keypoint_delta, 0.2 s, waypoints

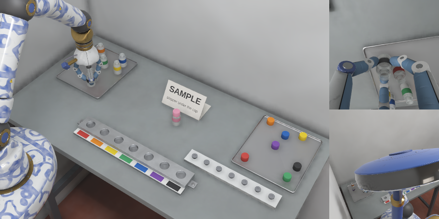R -280 1070 1188, 0 100 0, -28 0 96, 24, tips 0 -20 146, 18 10 146, -18 10 146. Base. Camera 1134, 0 72 69, 100 0 0

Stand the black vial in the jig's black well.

R526471468495499515503500487t500512495i485491492m515491492 B500500500
